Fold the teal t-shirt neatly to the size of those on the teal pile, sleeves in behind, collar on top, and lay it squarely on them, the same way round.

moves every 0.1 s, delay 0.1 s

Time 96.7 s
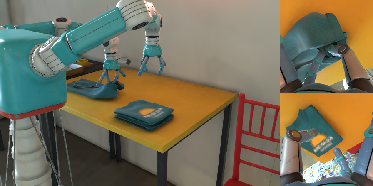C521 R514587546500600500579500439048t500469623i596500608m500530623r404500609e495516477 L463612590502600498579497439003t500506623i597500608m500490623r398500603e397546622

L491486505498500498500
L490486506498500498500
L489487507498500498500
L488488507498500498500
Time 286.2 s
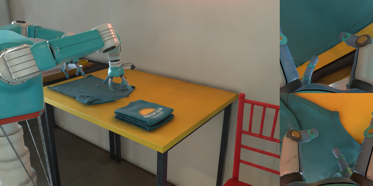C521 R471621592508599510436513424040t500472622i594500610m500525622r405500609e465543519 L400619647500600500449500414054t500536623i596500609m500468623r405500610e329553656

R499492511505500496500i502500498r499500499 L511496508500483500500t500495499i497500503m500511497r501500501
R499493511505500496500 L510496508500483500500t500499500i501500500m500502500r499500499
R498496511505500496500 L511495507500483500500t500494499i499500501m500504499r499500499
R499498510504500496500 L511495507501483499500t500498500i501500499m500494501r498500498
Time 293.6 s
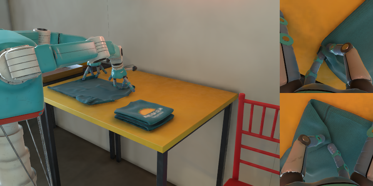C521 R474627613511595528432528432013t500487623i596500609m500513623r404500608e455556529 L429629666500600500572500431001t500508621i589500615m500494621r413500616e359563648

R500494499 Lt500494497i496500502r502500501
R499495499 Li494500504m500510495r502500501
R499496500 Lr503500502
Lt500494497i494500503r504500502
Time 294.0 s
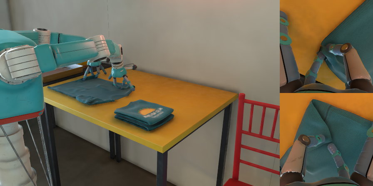C521 R474626612511595528432528432013t500487623i596500609m500513623r404500608e455555529 L429629666500600500572500431001t500508622i584500618m500493621r417500618e359563648

Li496500502
hold
Lt500493496i496500502r503500501
Rt500491500m500509500 L499498500m500510494
R499497500t500484500m500516500 L499497500r503500501
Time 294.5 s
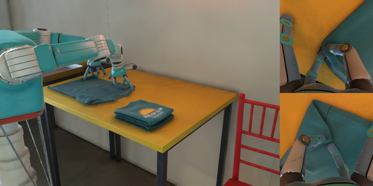C521 R474626613511595528432528432016t500485623i596500609m500514623r404500608e455555529 L429629666500600500572500431001t500508622i577500621m500494621r423500621e359563648

R499495501 L499496500r502500501
R499493501 L498495500i499500500
R499492501 L498494500
R500492501 L498493500
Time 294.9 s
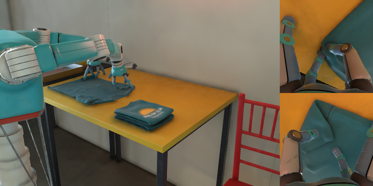C521 R474624613511595528432528432044t500471623i596500609m500528623r404500608e455555529 L429628667500600500572500431001t500508622i575500622m500494621r424500622e359562648

R499493501 L498494500
R499494501 L498495500
hold
R499497500
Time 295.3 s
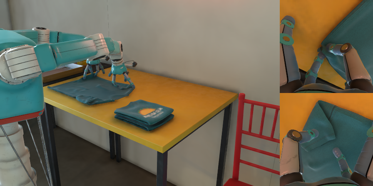C521 R474622614511595528432528432045t500471623i596500609m500529623r404500608e454554529 L428626667500600500572500431001t500508622i575500622m500494621r424500622e358561649

hold
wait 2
R500499498 L501498499 B500500501
R501499496500501500500 L502498497500501500500 B501500504
R501498494 L502498495 B503500509
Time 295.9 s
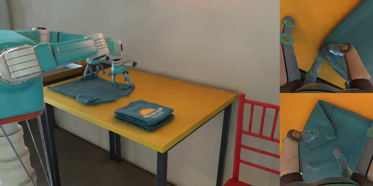C521 R474622613511595528432528433045t500471623i596500609m500529623r404500608e455554529 L429626667500600500572500431001t500508622i575500622m500494621r424500622e359561649

R501498493 L502499495500501500500 B504500514
R500498492500501500500 L502498494500501500500 B504501518
R501498488500502500500 L505498492500502500500 B505501519
R504498485500503500500 L508498490500503500500 B506502520
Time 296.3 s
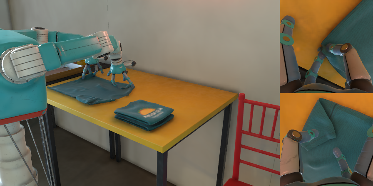C521 R472622616510595528434528431045t500471623i596500609m500529623r404500608e460551531 L425626668500600500574500432001t500508622i575500622m500494621r424500622e355561649

R507499483500504500500 L512499489500503500500 B506503521
R507499482500504500500 L514499489500504500500 B506504520
R508498482500504500500 L515498489500504500500 B506505517
R509498482500504500500 L517498488500504500500 B506506515
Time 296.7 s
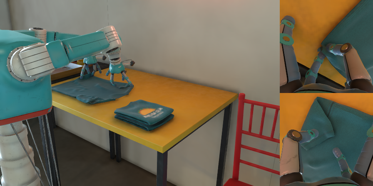C521 R471622617510595528434528430045t500471623i596500609m500529623r404500608e468546533 L423626669500600500574500433001t500508622i575500622m500494621r424500622e354562647

R509498483500504500500 L516499490500504500500 B505507512
R507498485500503500500 L514499491500504500500 B503508508
R506499488500503500500 L511498493501503500500 B502508505
R504498492 L508497495
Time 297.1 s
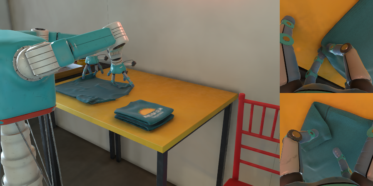C521 R473622615511595528432528432045t500471623i596500609m500529623r404500608e474543533 L427626667500600500573500431001t500508622i575500622m500494621r424500622e358562645

R503498496500501500500 L505498498500501500500
R502499497 L503499498
R501499497
L501499499
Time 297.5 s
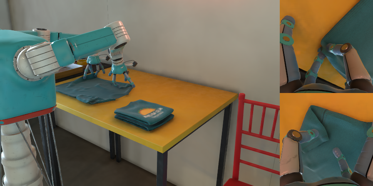C521 R474622614511595528432528432045t500471623i596500609m500529623r404500608e475543532 L429626667500600500572500431001t500508622i575500622m500494621r424500622e360562644

hold
hold
hold
B500500500
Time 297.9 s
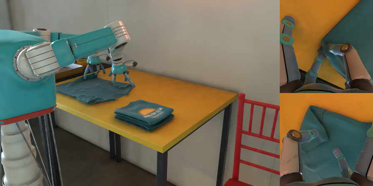C521 R474622614511595528432528432045t500471623i596500609m500529623r404500608e475543532 L429626667500600500572500431001t500508622i575500622m500494621r424500622e361562644

hold
R500499501499500501500
R500500505496501502500
R499501508494502503500
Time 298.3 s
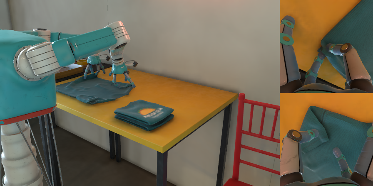C521 R475622615510596526431525432045t500471623i596500609m500529623r404500608e474544533 L429626667500600500572500431001t500508622i575500622m500494621r424500622e361562644

R499501509494502503500
R499500510494502504500
R499500509494502504500
R499501510494501503500
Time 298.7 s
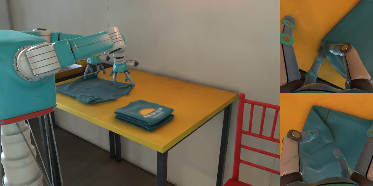C521 R474623619504599517428514432045t500471623i596500609m500529623r404500608e467551540 L429626667500600500572500431001t500508622i575500622m500494621r424500622e361562644

R500501510494501503500
R498502506495501503500
R499503502497501502500
R500503500
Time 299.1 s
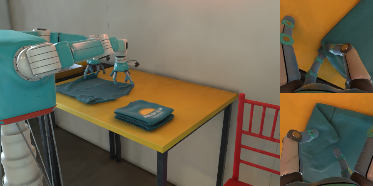C521 R474624622500600510427506432045t500471623i596500609m500529623r404500608e454559547 L429626667500600500572500431001t500508622i575500622m500494621r424500622e361562644

R500503499
R500503499
R500503499
R500503499
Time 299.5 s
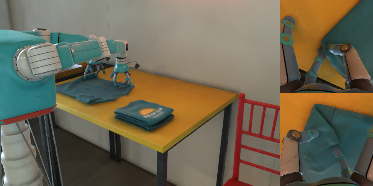C521 R474626621500600509426506433045t500471623i596500609m500529623r404500608e453561548 L429626667500600500572500431001t500508622i575500622m500494621r424500622e361562644

R500503500
R500502500
hold
R499499499
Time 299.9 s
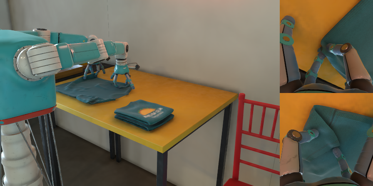C521 R474628622500600509426506433045t500471623i596500609m500529623r404500608e451563549 L429626667500600500572500431001t500508622i575500622m500494621r424500622e361562644

hold
hold
R499498498t500507500m500493500
R498498497t500511500m500488500
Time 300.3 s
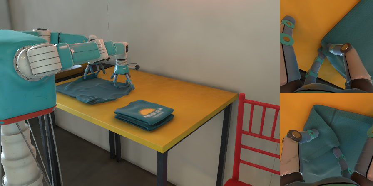C521 R474628621500600509426506433042t500472623i596500609m500528623r404500608e452562548 L429627667500600500572500431001t500508622i575500622m500494621r424500622e361562644

R498498497t500511500
R497498497t500509500m500491500
R497498497t500504499i499500501m500494498r501500501
R498498496t500502500i501500500m500497500r500500501
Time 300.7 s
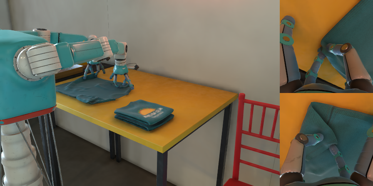C521 R473628620500600509426506433019t500484623i596500609m500516623r404500608e457559546 L429626667500600500572500431001t500508622i575500622m500494621r424500622e361562644

R497499497t500501499m500497499
R497499497t500505498i498500502m500493497r502500502
R496499497t500500501i499500500m500499500r499500500
R497498496t500502499i499500500m500496498r501500501
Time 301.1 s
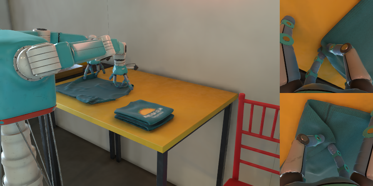C521 R472628619500600509426507433011t500487622i595500610m500512621r404500609e460558545 L429626667500600500572500431001t500508622i575500622m500494621r424500622e361562644

R497498496t500505498i498500502m500493497r503500503
R496499496t500508496i496500503m500490495r506500505
R496499496i495500504r507500506
R498499497i495500504m500495498
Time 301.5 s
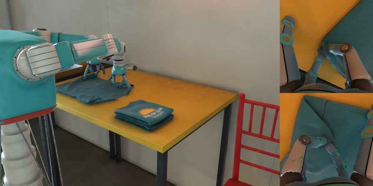C521 R471628618500600509426506433000t500493619i590500614m500504618r409500613e462556543 L429626667500600500572500431001t500508622i575500622m500494621r424500622e361562644

R498499498i495500504r505500504
Rt500495503i508500494m500507504r493500494
Rt500494504i506500495m500509505r495500496
Rr495500496
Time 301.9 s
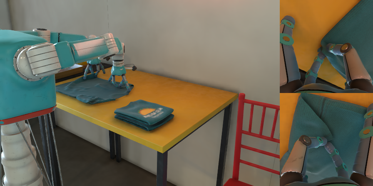C521 R470628618500600509426506433006t500489622i591500613m500508621r409500613e463556543 L429626667500600500572500431001t500508622i575500622m500494621r424500622e361562644

Ri505500496r497500497
Rr497500497
Rr497500497
hold
Rr497500497
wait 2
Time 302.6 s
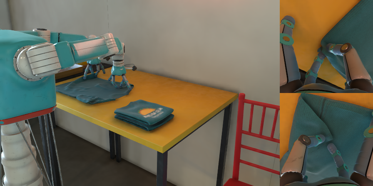C521 R470628618500600509426506433012t500487623i596500608m500512623r409500613e463556543 L429626667500600500572500431001t500508622i575500622m500494621r424500622e361562644

hold
hold
hold
hold
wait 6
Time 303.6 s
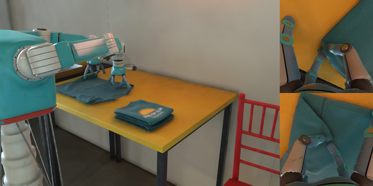C521 R470628618500600509426506433012t500487623i596500608m500512623r409500613e463556543 L429626667500600500572500431001t500508622i575500622m500494621r424500622e361562644

hold
R500495500t500492500m500509500
R501493500t500484500m500517500
R501491501
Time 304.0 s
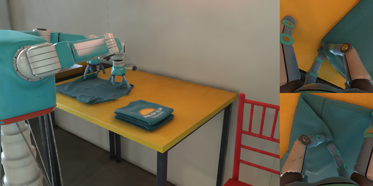C521 R470627618500600509426506433020t500483623i596500608m500516623r409500613e463555543 L429626667500600500572500431001t500508622i575500622m500494621r424500622e361562644

R501491501
R501494502
R502497502501500500500
R503498502
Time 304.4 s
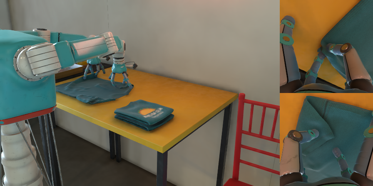C521 R471625619500600510426507433044t500471623i596500608m500529623r409500613e462555543 L429626667500600500572500431001t500508622i575500622m500494621r424500622e361562644

R504498503500500501500
R503498503500500501500
R503498503
R504498503501500500500
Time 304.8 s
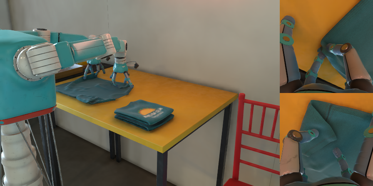C521 R473625620499599510426506433045t500471623i596500608m500529623r409500613e459557545 L429627667500600500572500431001t500508622i575500622m500494621r424500622e361562644

R503499503
R501501501
R500502500
R500503499
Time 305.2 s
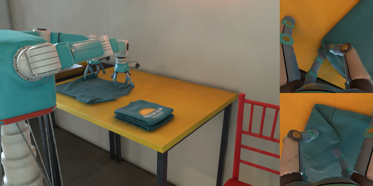C521 R474625621499599511426506433045t500471623i596500608m500529623r409500613e456559546 L429626667500600500572500431001t500508622i575500622m500494621r424500622e361562644

R499504499
R500504499
R500504500
R499503500
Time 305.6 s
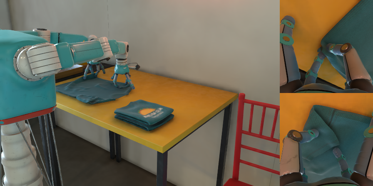C521 R474628621499599511426507433045t500471623i596500608m500529623r409500613e455561547 L429626667500600500572500431001t500508622i575500622m500494621r424500622e361562644

R499503499
hold
R499500499
hold
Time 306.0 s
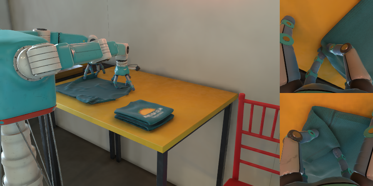C521 R474629621499599511426507433045t500471623i596500608m500529623r409500613e454562547 L429626667500600500572500431001t500508622i575500622m500494621r424500622e361562644

hold
Rm500500501
Rt500509500m500493501r495500495
R499499498t500502500m500498500
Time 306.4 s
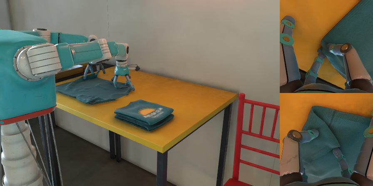C521 R474629621499599511426507433044t500471623i596500608m500529623r409500613e454562547 L429626667500600500572500431001t500508622i575500622m500494621r424500622e361562644

R498499497t500506498i499500501m500492497r496500497
R498499497t500509496i496500504m500486495r499500500
R498498497t500511496i493500505m500486495r503500502
R497498497i494500505r506500504
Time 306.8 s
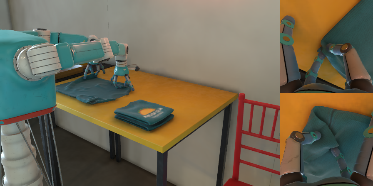C521 R474629621499599511426507433024t500481621i594500610m500518620r408500612e458560545 L429627667500600500572500431001t500508622i575500622m500494621r424500622e361562644

R497498496t500504499i495500504r505500504
R497499496500500501500t500502500i494500504m500497500r502500502
Rt500502500
R498499499t500502500i495500503m500498500
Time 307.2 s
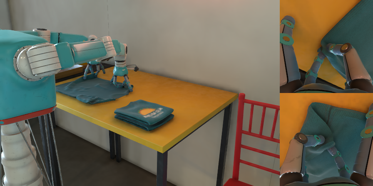C521 R473629619499599511426506433012t500486619i588500615m500511618r415500617e460559544 L429626667500600500572500431001t500508622i575500622m500494621r424500622e361562644

Rt500503500i494500503m500497500r501500500
R499498499i494500503r502500501
Rt500501501i494500503m500500501r503500502
Rt500499502m500502502r504500502
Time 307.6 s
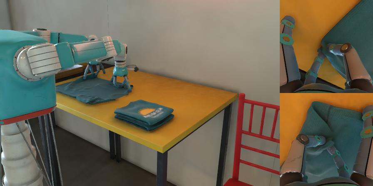C521 R472629619498599511426506433006t500489620i580500619m500509619r416500618e461559544 L429626667500600500572500431001t500508622i575500622m500494621r424500622e361562644

Ri500500501m500503502r501500500
Rt500499501i504500498m500503502r498500498
Rt500499501i506500496m500503502r496500497
Rt500499501i507500495r494500496
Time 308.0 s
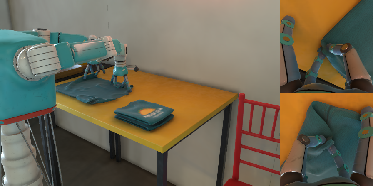C521 R472629619498599511426506433010t500488621i581500620m500512621r417500618e461559544 L429626667500600500572500431001t500508622i575500622m500494621r424500622e361562644

Rt500499501i508500495m500502501r494500496
Ri507500496r494500496
Ri505500496r495500497
Ri503500497m500501501r496500497
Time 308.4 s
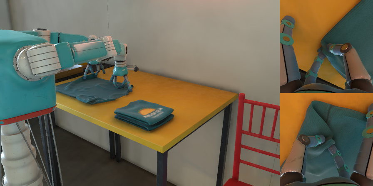C521 R472629619498599511426506433013t500487622i589500614m500513622r412500614e461559544 L429626667500600500572500431001t500508622i575500622m500494621r424500622e361562644

Ri503500497r497500498
Rm500501501r498500498
hold
Ri505500496r499500499
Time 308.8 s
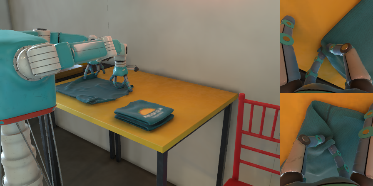C521 R472629619498599511426506433013t500487622i590500614m500514622r407500611e461559544 L429626667500600500572500431001t500508622i575500622m500494621r424500622e361562644

hold
Rt500503499m500496498
Rt500506497i500500499m500491495r503500503
Rt500508496i496500503m500489494r505500504
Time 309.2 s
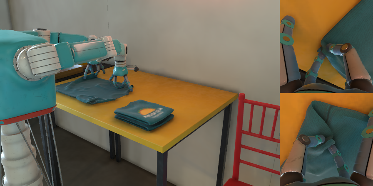C521 R472629619498599511426506433012t500488622i594500611m500513622r406500610e461559544 L429626667500600500572500431001t500508622i575500622m500494621r424500622e361562644

Ri495500504
R499498499i495500504m500495498r505500504
Ri495500504r506500504
R499497499i494500504m500495498
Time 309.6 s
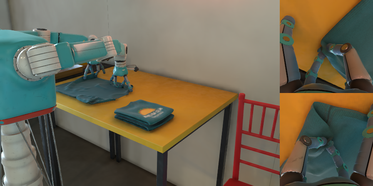C521 R472629619498599511426506433002t500492620i589500615m500507619r411500615e461559544 L429626667500600500572500431001t500508622i575500622m500494621r424500622e361562644

Ri495500503
Rm500495497r505500503
Rt500504498i497500502r505500503
Ri496500502
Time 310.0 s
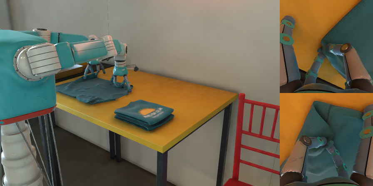C521 R472629619498599511426506433001t500492620i583500618m500507619r418500619e461558544 L429626667500600500572500431001t500508622i575500622m500494621r424500622e361562644

hold
Ri498500501
R499498499i498500501
R498496498i497500501r501500500
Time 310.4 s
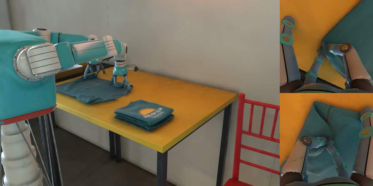C521 R472629619498599511426506433001t500492620i580500620m500507619r421500620e461558544 L429626667500600500572500431001t500508622i575500622m500494621r424500622e361562644

R498494498i498500501
R498492497i498500501r501500500
R497492496i498500501r502500501
R496492496r503500501
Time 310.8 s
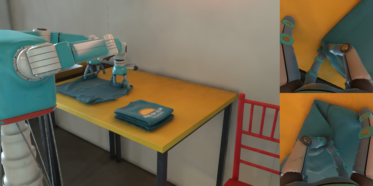C521 R471627618498599511426506433001t500492620i577500621m500507619r422500621e463556542 L429626667500600500572500431001t500508622i575500622m500494621r424500622e361562644

R497492496
R497492496
R497493497
hold
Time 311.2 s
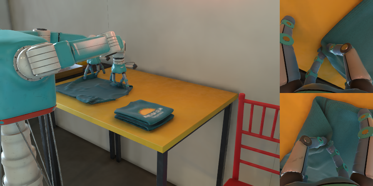C521 R470624617498599511426506433001t500492620i576500622m500507619r425500622e465553541 L429626667500600500572500431001t500508622i575500622m500494621r424500622e361562644

hold
hold
hold
hold
hold
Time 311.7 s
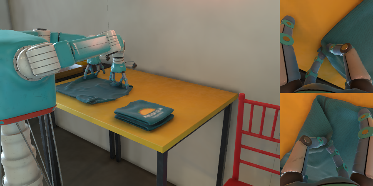C521 R470624617498599511426506433001t500492620i576500622m500507619r425500622e465553541 L429626667500600500572500431001t500508622i575500622m500494621r424500622e361562644

hold
hold
hold
hold
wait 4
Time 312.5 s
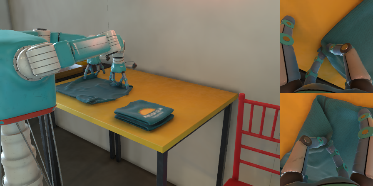C521 R470624617498599511426506433001t500492620i576500622m500507619r425500622e465553541 L429626667500600500572500431001t500508622i575500622m500494621r424500622e361562644

hold
hold
hold
hold
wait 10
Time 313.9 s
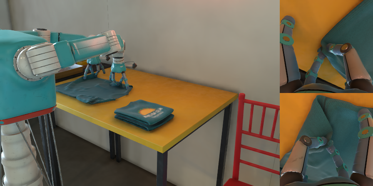C521 R470624617498599511426506433001t500492620i576500622m500507619r425500622e465553541 L429626667500600500572500431001t500508622i575500622m500494621r424500622e361562644

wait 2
R497493497501499497500 L499496498
R495488495501499495500 L498493497501499499500
R494485494501499494500 L497491497502499498500
R493486493501499495500 L497492497502499498500
